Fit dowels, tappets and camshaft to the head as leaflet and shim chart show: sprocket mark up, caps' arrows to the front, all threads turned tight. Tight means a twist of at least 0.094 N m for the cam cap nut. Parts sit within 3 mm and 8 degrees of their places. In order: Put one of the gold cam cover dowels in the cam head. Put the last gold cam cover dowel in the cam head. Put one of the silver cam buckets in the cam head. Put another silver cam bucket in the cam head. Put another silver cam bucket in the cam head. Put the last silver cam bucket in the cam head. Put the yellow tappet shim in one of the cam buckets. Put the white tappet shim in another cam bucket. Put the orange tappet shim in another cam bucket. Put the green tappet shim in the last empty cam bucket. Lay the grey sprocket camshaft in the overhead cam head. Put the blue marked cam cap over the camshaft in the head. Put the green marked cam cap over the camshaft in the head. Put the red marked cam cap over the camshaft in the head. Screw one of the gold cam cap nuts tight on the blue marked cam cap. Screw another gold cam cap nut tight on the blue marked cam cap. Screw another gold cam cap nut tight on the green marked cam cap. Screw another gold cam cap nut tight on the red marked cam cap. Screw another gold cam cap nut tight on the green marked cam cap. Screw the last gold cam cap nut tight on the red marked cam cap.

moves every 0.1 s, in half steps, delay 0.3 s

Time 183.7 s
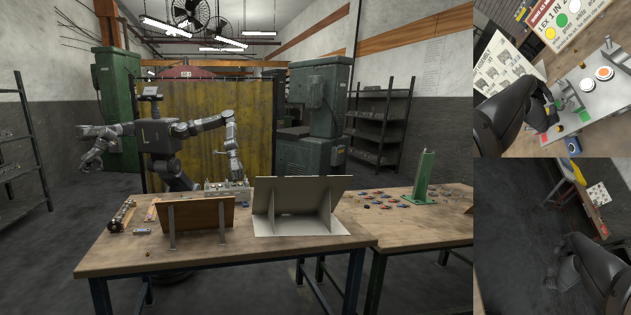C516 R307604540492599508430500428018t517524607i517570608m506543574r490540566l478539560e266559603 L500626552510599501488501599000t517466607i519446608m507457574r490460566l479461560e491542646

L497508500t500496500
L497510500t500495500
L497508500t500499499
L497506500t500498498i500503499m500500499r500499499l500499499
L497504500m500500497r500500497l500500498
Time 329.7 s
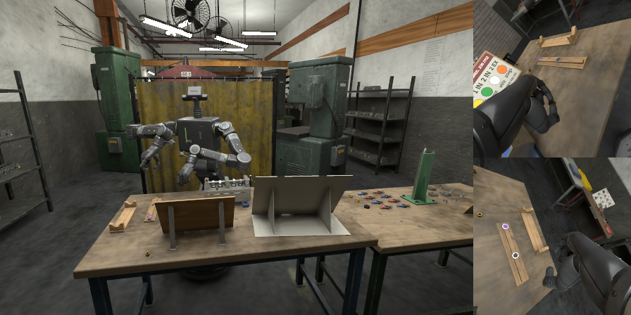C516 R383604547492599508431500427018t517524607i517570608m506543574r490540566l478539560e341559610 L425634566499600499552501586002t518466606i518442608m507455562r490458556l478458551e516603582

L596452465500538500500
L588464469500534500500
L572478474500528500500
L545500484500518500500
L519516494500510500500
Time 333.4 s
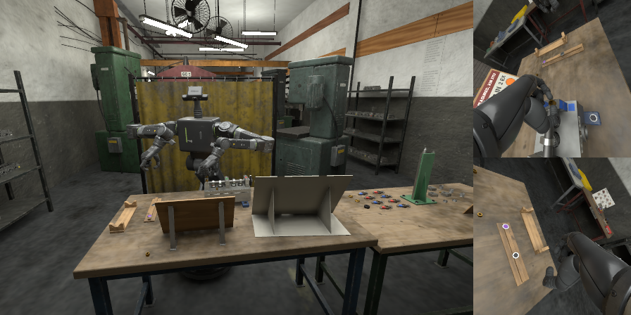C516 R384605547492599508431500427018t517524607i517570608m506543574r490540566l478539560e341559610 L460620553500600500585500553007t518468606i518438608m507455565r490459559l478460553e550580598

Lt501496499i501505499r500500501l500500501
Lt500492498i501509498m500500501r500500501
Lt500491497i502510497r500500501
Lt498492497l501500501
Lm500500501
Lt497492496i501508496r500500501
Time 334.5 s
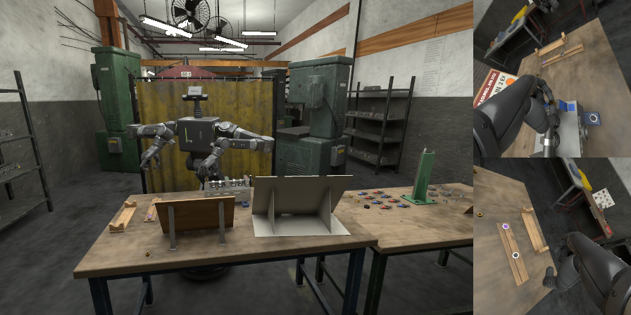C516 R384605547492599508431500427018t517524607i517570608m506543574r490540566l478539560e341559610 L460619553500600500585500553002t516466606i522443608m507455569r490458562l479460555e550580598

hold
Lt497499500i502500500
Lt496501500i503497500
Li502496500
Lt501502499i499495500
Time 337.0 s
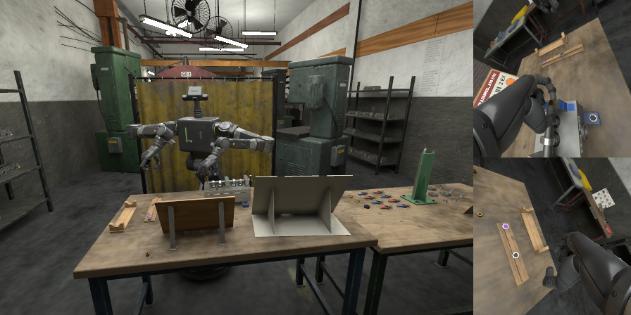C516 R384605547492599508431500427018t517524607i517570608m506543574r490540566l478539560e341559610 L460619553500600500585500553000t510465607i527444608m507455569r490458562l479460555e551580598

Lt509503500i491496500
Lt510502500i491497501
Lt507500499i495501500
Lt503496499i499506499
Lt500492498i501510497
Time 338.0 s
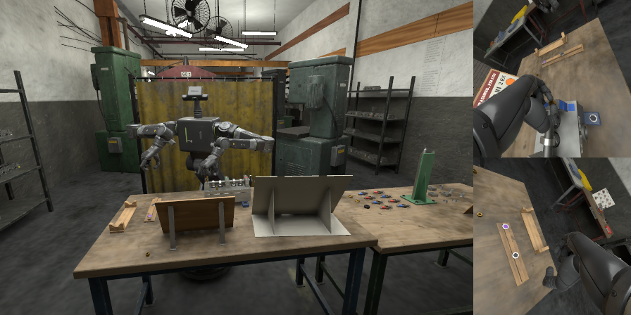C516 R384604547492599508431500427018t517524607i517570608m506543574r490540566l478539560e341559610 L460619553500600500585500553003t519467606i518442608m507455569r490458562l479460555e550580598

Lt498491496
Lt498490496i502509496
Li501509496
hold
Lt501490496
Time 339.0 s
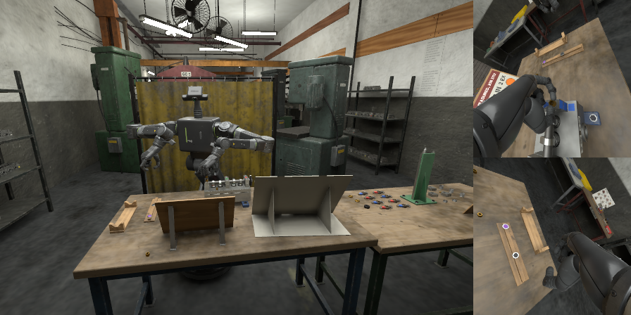C516 R384605547492599508431500427018t517524607i517570608m506543574r490540566l478539560e341559610 L460619553500600500585500553000t509465607i527444608m507455569r490458562l479460555e551580598

Lt510503500i490497500
Lt508501500i493499500
Lt504497499i497503499
Lt502493498i501508498
Lt501491497i502510497
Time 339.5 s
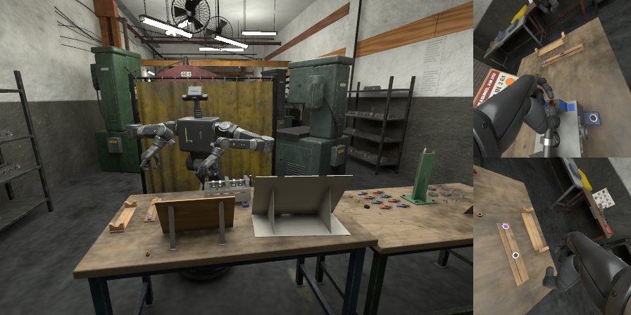C516 R384605547492599508431500427018t517524607i517570608m506543574r490540566l478539560e341559610 L460619553500600500585500553007t518469606i519438608m507455569r490458562l479460555e550580598

Lt499492497i501509497
hold
Lt498491497i501509496
Lt498491496i503509495
Lt497490496
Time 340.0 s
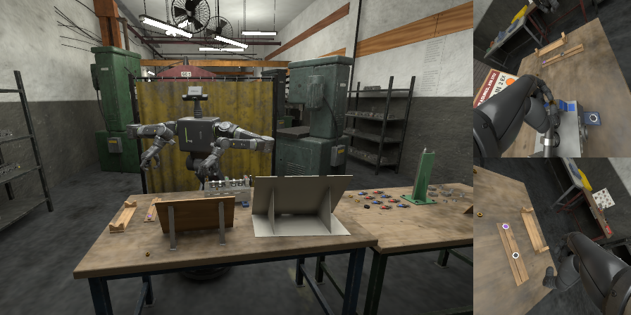C516 R384604547492599508431500427018t517524607i517570608m506543574r490540566l478539560e341559610 L460619553500600500585500553003t518467606i518442608m507455569r490458562l479460555e550580598

Li503509496
Lt499490496i501509496
Lt500490496
hold
Lt498499500i502500500
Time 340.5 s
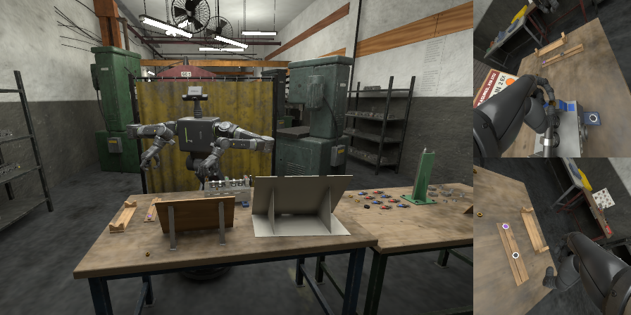C516 R384605547492599508431500427018t517524607i517570608m506543574r490540566l478539560e341559610 L460619553500600500585500553001t513465606i523444608m507455569r490458562l479460555e550580598

Lt496501500i503498500
Li504497500
Lt500502499i500496499
L498498503t506503499i495495499
Lt510503500i491496500
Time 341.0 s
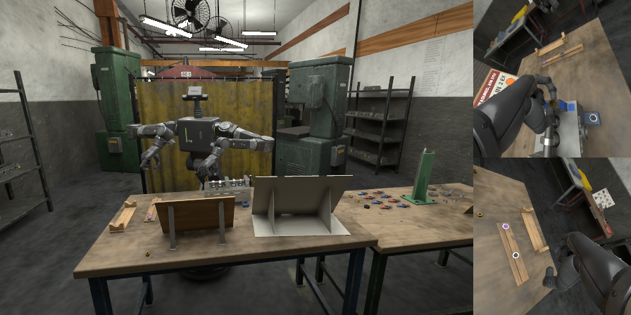C516 R384605547492599508431500427018t517524607i517570608m506543574r490540566l478539560e341559610 L460619553500600500585500553001t508465606i528443608m507455569r490458562l479460555e550580598

Lt510502500i492498501
Lt506499500i496502500
Lt502495498i499507498
Lt500491497i501510497
Lt498491497i501509497
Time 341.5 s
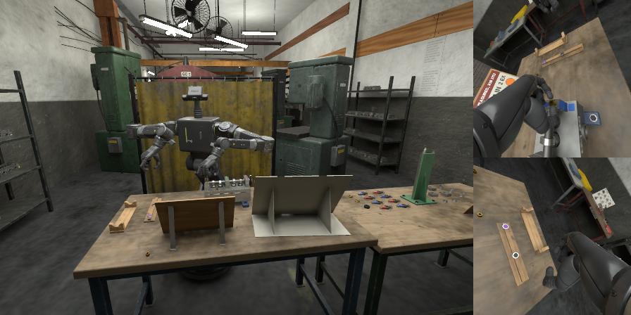C516 R384604547492599508431500427018t517524607i517570608m506543574r490540566l478539560e341559610 L460620553500600500585500553007t519469606i519438608m507455569r490458562l479460555e550580598

hold
Li502508496
Lt498491496i502509496
Li503509496
Lt498490496
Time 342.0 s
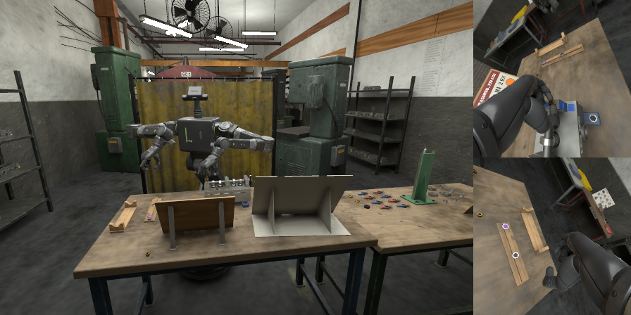C516 R384604547492599508431500427018t517524607i517570608m506543574r490540566l478539560e341559610 L460619553500600500585500553003t517467607i518442608m507455569r490458562l479460555e550580598

Lt499490496i502509496
Lt499489496
Li500508496
Lt498498500i502501500
Lt497500500i503499500
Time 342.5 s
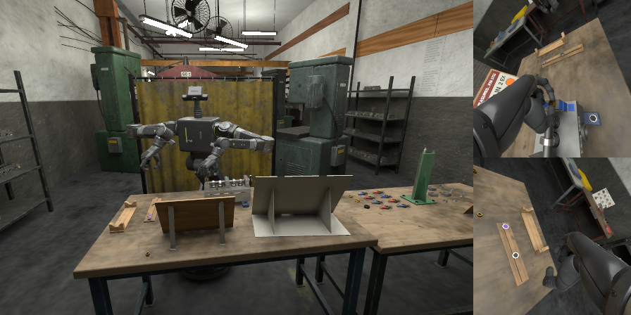C516 R384605547492599508431500427018t517524607i517570608m506543574r490540566l478539560e341559610 L460619553500600500585500553001t512465607i524444608m507455569r490458562l479460555e550580598

Lt496502499i503497500
Lt498502499i501496500
Lt504502499i497495500
Lt509503500i493496500
Lt511502500i491497500
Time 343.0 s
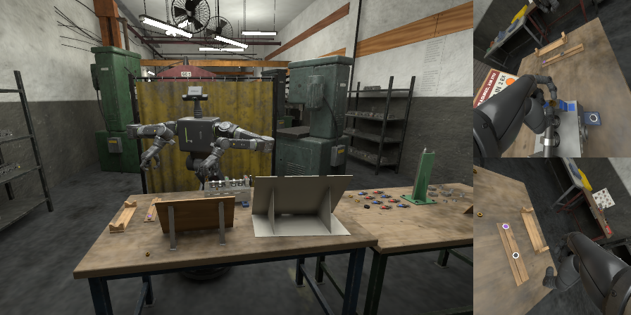C516 R384605547492599508431500427018t517524607i517570608m506543574r490540566l478539560e341559610 L460620553500600500585500553002t508466606i528442608m507455569r490458562l479460555e550580598

Li494500500
Lt503496499i497505499
Lt500493498i500509497
Lt500490497i501510497
Lt499491497
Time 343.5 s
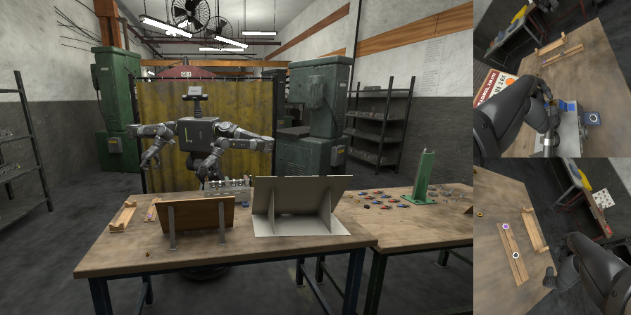C516 R384604547492599508431500427018t517524607i517570608m506543574r490540566l478539560e341559610 L460619553500600500585500553006t519468606i518439608m507455569r490458562l479460555e550580598

Lt498491497i502509496
hold
L499500502t498491496
Lt498490496i503509496
Lt498490496
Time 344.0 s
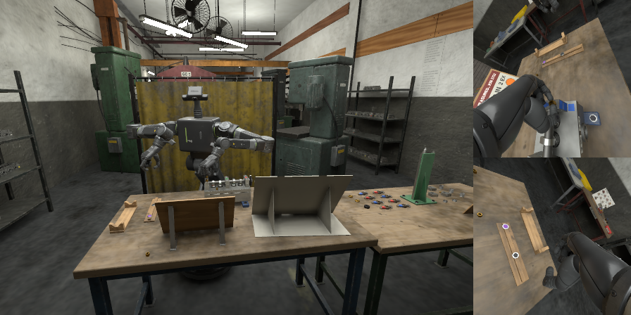C516 R384604547492599508431500427018t517524607i517570608m506543574r490540566l478539560e341559610 L460619553500600500585500553003t517467607i519442609m507455569r490458562l479460555e550580598

Lt499490496i502509496
Lt500490496
Lt501490496
Lt498499500i502500500
Lt496501499i503497499
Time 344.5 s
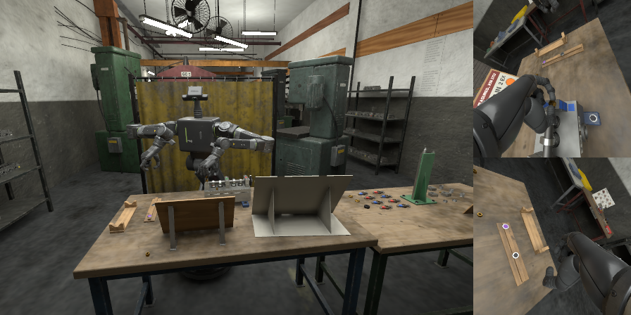C516 R384605547492599508431500427018t517524607i517570608m506543574r490540566l478539560e341559610 L460619553500600500585500553000t511465607i525445608m507455569r490458562l479460555e551580598

Lt497502499
Lt501502499i499495500
Lt507503500i494495501
Lt511503500i491496500
Lt509502500i492499500
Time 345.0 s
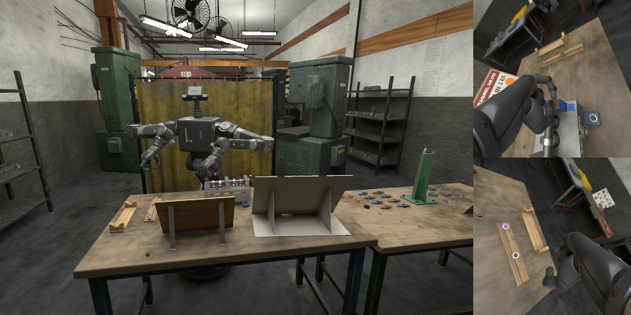C516 R384605547492599508431500427018t517524607i517570608m506543574r490540566l478539560e341559610 L460620553500600500585500553002t508466606i528441607m507455569r490458562l479460555e550580598

Lt505498499i496503499
Lt502494498i500508498
Lt501491498i502510497
Lt499491498i502509497
hold
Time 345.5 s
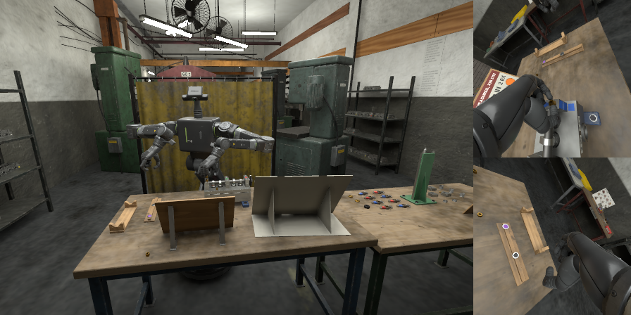C516 R384604547492599508431500427018t517524607i517570608m506543574r490540566l478539560e341559610 L460620553500600500585500553004t519467605i518441607m507455569r490458562l479460555e550580598

Lt498491496
L499500502t498491496
Lt498491496i502509496
Lt498490496
Li502509496
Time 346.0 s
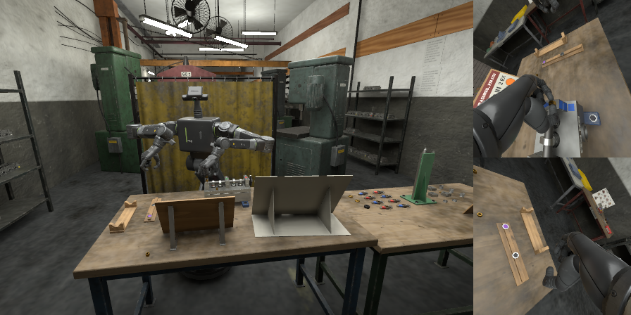C516 R384604547492599508431500427018t517524607i517570608m506543574r490540566l478539560e341559610 L460619553500600500585500553003t517466607i519442608m507455569r490458562l479460555e550580598

Lt500490496
hold
Lt498498500i502501500
Lt496501500i503498500
Li503497500
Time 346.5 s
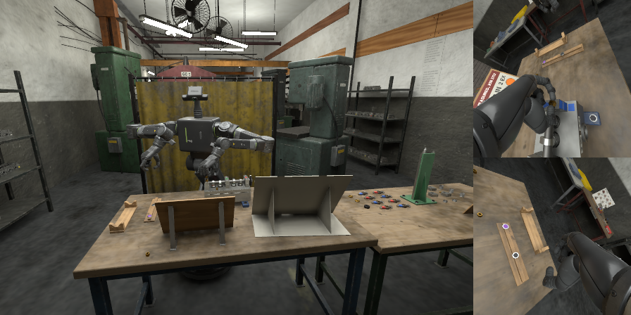C516 R384604547492599508431500427018t517524607i517570608m506543574r490540566l478539560e341559610 L460619553500600500585500553000t511465606i525444608m507455569r490458562l479460555e551580599

Lt500502499i501496499
Lt505502500i496496500
Lt509503500i492496500
Lt510502500i491497500
Lt507500499i495501500
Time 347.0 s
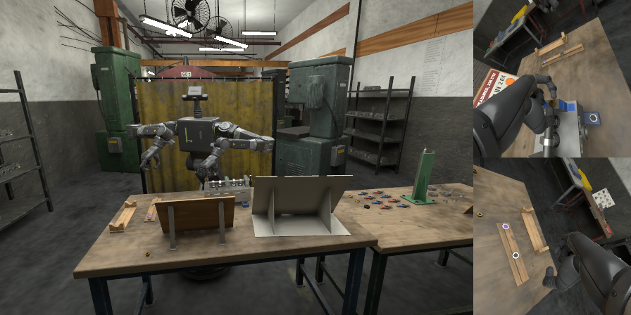C516 R384605547492599508431500427018t517524607i517570608m506543574r490540566l478539560e341559610 L460620553500600500585500553004t510466606i527440608m507455569r490458562l479460555e550580598

Lt503496499i499506499
Lt500492497i501510497
Lt500491497i501510497
Lt498492497
Lt498491497
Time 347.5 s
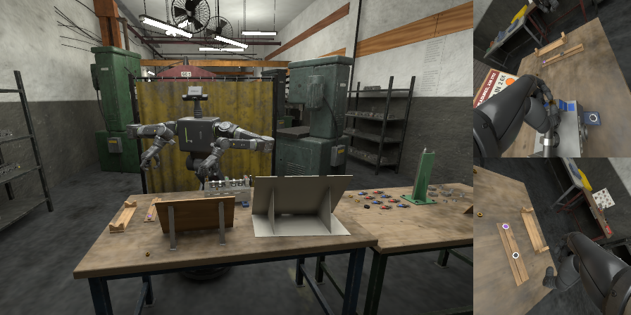C516 R384604547492599508431500427018t517524607i517570608m506543574r490540566l478539560e341559610 L460620553500600500585500553004t519467606i518441608m507455569r490458562l479460555e551580598

Lt497491496i502509495
Li503509495
Lt497490496
Lt498490496i502509496
Lt499490496i501509496
Lt500490496
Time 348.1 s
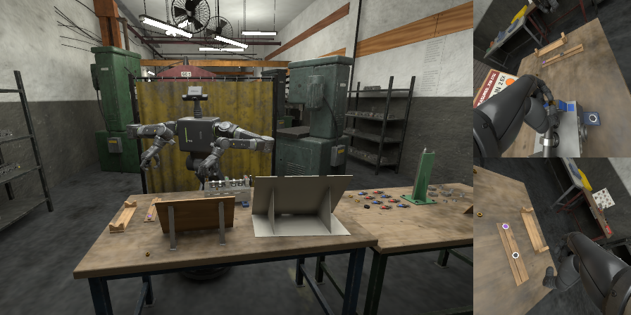C516 R384604547492599508431500427018t517524607i517570608m506543574r490540566l478539560e341559610 L460619553500600500585500553002t515466607i521442608m507455569r490458562l479460555e550580598

Lt501490496
Lt497500499i503499499
Lt496501499i504497499
Lt498502500i503496500
Lt502502500i498496501
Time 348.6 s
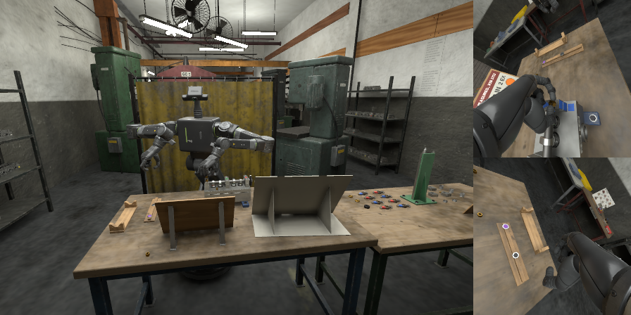C516 R384604547492599508431500427018t517524607i517570608m506543574r490540566l478539560e341559610 L460619553500600500585500553000t511465607i525445608m507455569r490458562l479460555e551580599

Lt508503500i493496501
Lt510503500i490497500
Lt508501500
Lt504497499i497503499
Lt502493498i501508498
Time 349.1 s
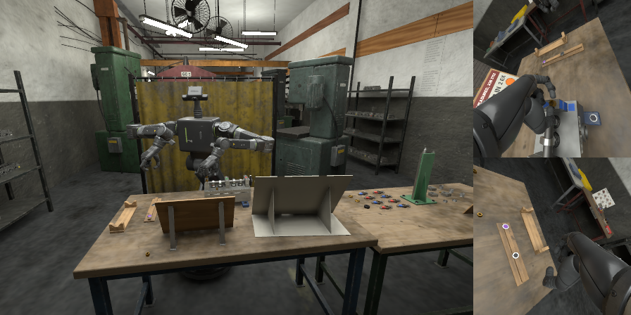C516 R384605547492599508431500427018t517524607i517570608m506543574r490540566l478539560e341559610 L460620553500600500585500553006t513468606i523439608m507455569r490458562l479460555e550580598

Lt501491497i502511497
Lt499492497
Lt498492497i501509496
Lt498491496i502509496
Lt498491496
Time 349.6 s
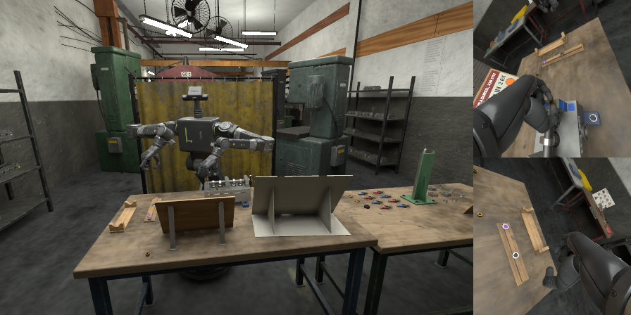C516 R384604547492599508431500427018t517524607i517570608m506543574r490540566l478539560e341559610 L460619553500600500585500553003t519467606i519442608m507455569r490458562l479460555e551580598

Lt498490496
Lt498490496i502509496
Lt499490496
Lt500490496i501509496
hold
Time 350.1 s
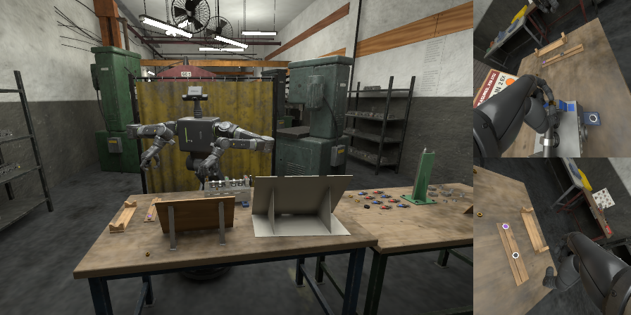C516 R384605547492599508431500427018t517524607i517570608m506543574r490540566l478539560e341559610 L460619553500600500585500553002t515466607i521443609m507455569r490458562l479460555e550580598

Lt497499499i502501499
Lt496501499i503498499
Li503496500
Lt501502500i500496500
Lt506503500i495495500
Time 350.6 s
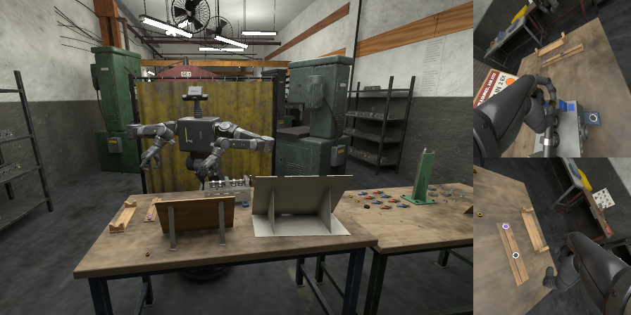C516 R384605547492599508431500427018t517524607i517570608m506543574r490540566l478539560e341559610 L460619553500600500585500553000t511464606i526445608m507455569r490458562l479460555e551580599

Lt509503500i491496500
Lt509502500i492497500
Lt506499500i496502500
Lt502495499i499507499
Lt501491497i501510497
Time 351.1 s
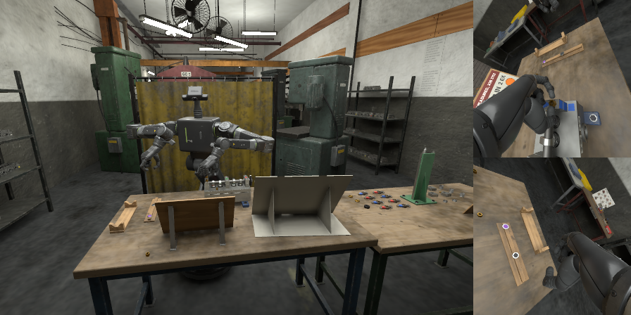C516 R384605547492599508431500427018t517524607i517570608m506543574r490540566l478539560e341559610 L460620553500600500585500553007t515468606i521438608m507455569r490458562l479460555e550580598

Lt498491497i501509497
hold
Li502509496
Lt498491496
Li503509495
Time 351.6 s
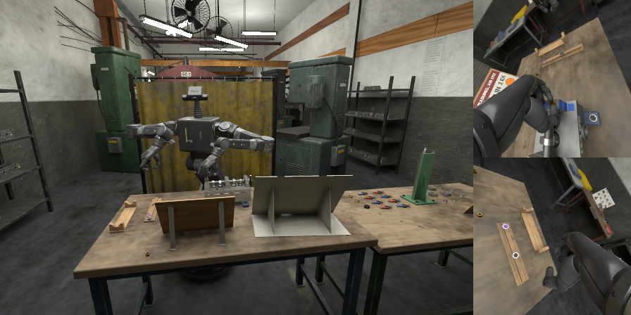C516 R384604547492599508431500427018t517524607i517570608m506543574r490540566l478539560e341559610 L460619553500600500585500553003t518467606i518441608m507455569r490458562l479460555e550580598

Lt498490496
Lt499490496i502509496
Lt499490496
Li499509496
Lt498498500i502501500
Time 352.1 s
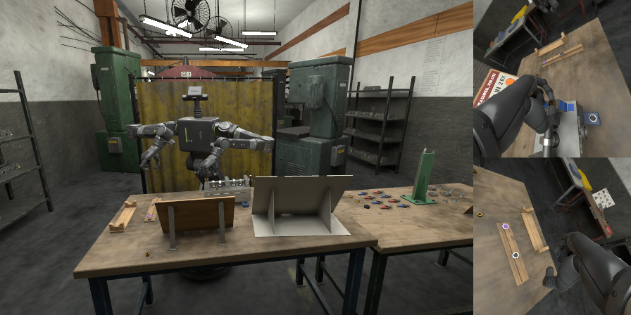C516 R384605547492599508431500427018t517524607i517570608m506543574r490540566l478539560e341559610 L460620553500600500585500553001t514465606i522443608m507455569r490458562l479460555e551580599

Lt497500500i503499500
Lt496501500i503497500
Lt499502499i502496499
Lt504503499i497495499
Lt509503500i493496500
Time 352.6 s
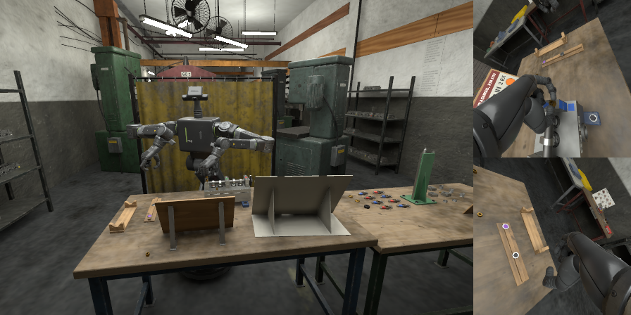C516 R384605547492599508431500427018t517524607i517570608m506543574r490540566l478539560e341559610 L460620553500600500585500553000t510465607i526444608m507455569r490458562l479460555e551580599

Lt510502500i491497500
Lt507500500i494500500
Lt503497499i497505499
Lt501493498i500509498
Lt500491497i501510497
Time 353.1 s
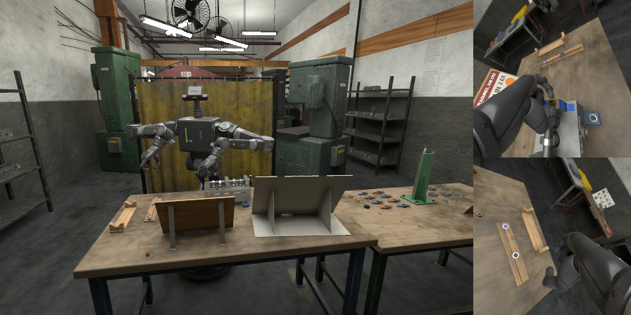C516 R384605547492599508431500427018t517524607i517570608m506543574r490540566l478539560e341559610 L460620553500600500585500553007t517468606i520438608m507455569r490458562l479460555e551580598

Lt499492497
Lt498491497
L499500502i502509496
Lt498491496i503509496
Lt498490496
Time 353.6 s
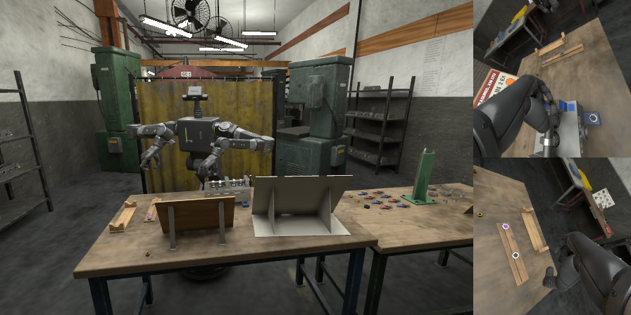C516 R384604547492599508431500427018t517524607i517570608m506543574r490540566l478539560e341559610 L460619553500600500585500553003t519467607i518442608m507455569r490458562l479460555e550580598

Lt498490496i502509496
Lt499490496i501509496
Lt500490496
Lt501490496i499508496
Lt497499500i502500500
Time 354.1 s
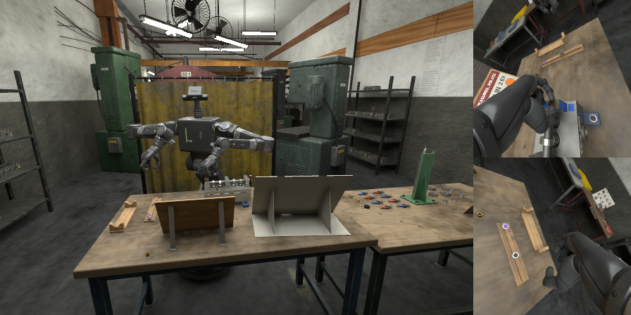C516 R384605547492599508431500427018t517524607i517570608m506543574r490540566l478539560e341559610 L460620553500600500585500553001t513465607i523443608m507455569r490458562l479460555e550580598

Lt496501499i504497500
hold
Lt502502500i499496500
Lt507503500i494496500
Lt510503500i490496500
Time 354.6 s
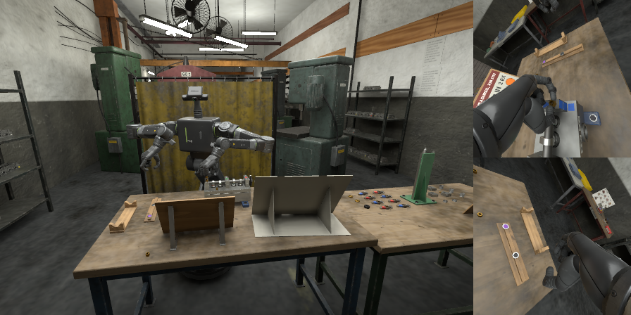C516 R384605547492599508431500427018t517524607i517570608m506543574r490540566l478539560e341559610 L460620553500600500585500553001t508465606i528443608m507455569r490458562l479460555e550580598

Lt509502500i493498500
Lt505498499i496502499
Lt502494498i500507498
Lt500491497i501510497
Lt499491497i502509497
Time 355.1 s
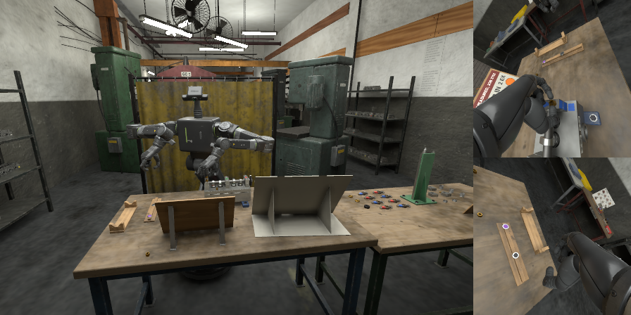C516 R384604547492599508431500427018t517524607i517570608m506543574r490540566l478539560e341559610 L460620553500600500585500553007t518469606i519438608m507455569r490458562l479460555e550580598

Lt498492497
Lt498491496
Lt498491496i501509496
Li502509496
Lt499490496
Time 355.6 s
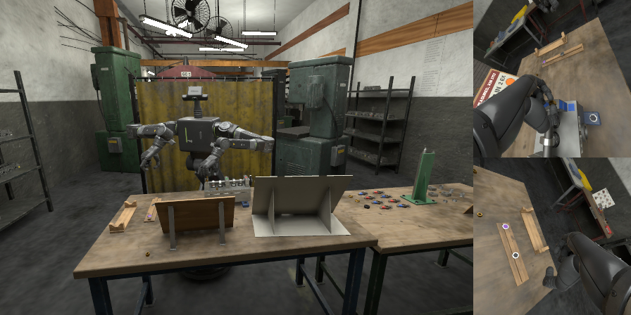C516 R384604547492599508431500427018t517524607i517570608m506543574r490540566l478539560e341559610 L460620553500600500585500553003t518467606i519442608m507455569r490458562l479460555e550580598

Lt499490496
Li500508496
Lt500490496
Lt498498500i502501500
Lt497501500i503498500
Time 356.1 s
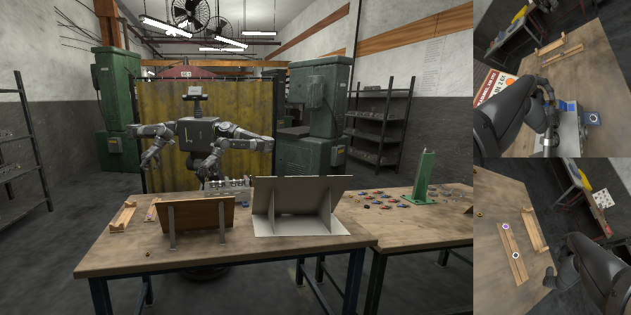C516 R384605547492599508431500427018t517524607i517570608m506543574r490540566l478539560e341559610 L460620553500600500585500553001t512465606i523444608m507455569r490458562l479460555e551580598

Lt496502500i503497500
Lt500502500i501496500
Lt505502500i496496500
Lt510503499i492496500
Lt510502499i491497500
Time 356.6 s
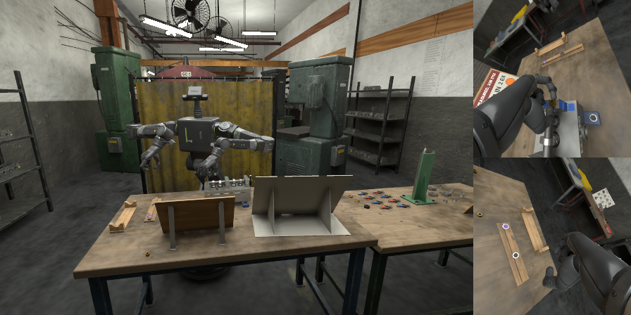C516 R384605547492599508431500427018t517524607i517570608m506543574r490540566l478539560e341559610 L460620553500600500585500553001t508465606i528443608m507455569r490458562l479460555e550580598

Lt507500499i495501499
Lt503496499i499506498
Lt500492498i501510497
Lt499491498i501509498
Lt498491497i501508497
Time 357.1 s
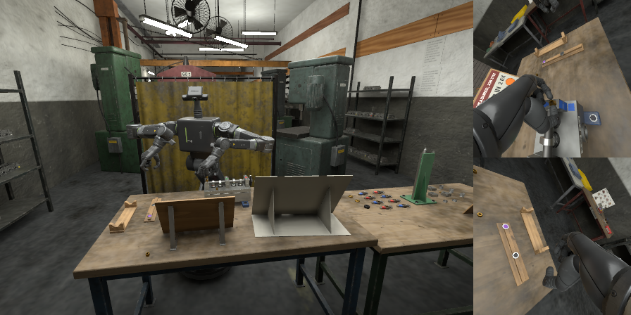C516 R384604547492599508431500427018t517524607i517570608m506543574r490540566l478539560e341559610 L460620553500600500585500553006t520468605i518439608m507455569r490458562l479460555e550580598

Lt498491497
Lt498491496i502509496
Lt498491496i503509496
Lt498490496
Lt498490496i502509496
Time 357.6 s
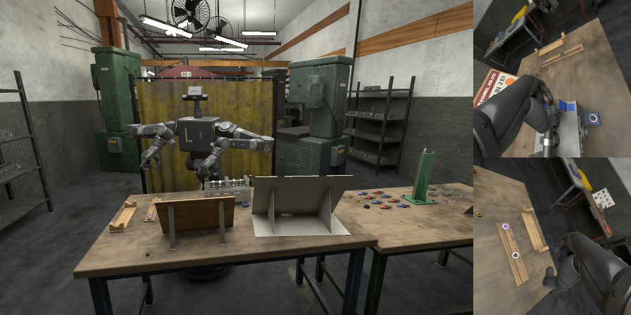C516 R384604547492599508431500427018t517524607i517570608m506543574r490540566l478539560e341559610 L460619553500600500585500553003t518467607i518442608m507455569r490458562l479460555e550580598

Lt499490496
Lt500490496i500509496
L499500502t501490496
Lt497499499i503500499
Lt496501499i504497499
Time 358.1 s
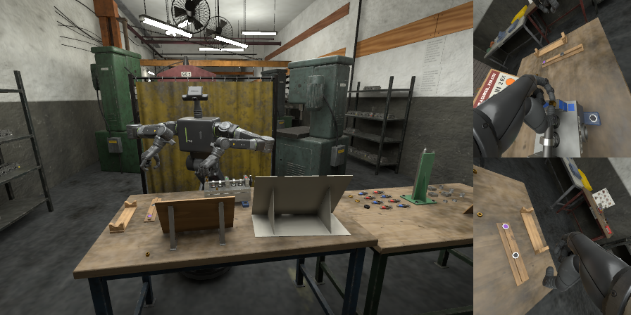C516 R384604547492599508431500427018t517524607i517570608m506543574r490540566l478539560e341559610 L460619553500600500585500553001t512465607i524444608m507455569r490458562l479460555e551580598

Lt497502500i502496500
Lt502503500i498495501
Lt508503500i493495500
Lt511502500i491496500
Li493499500
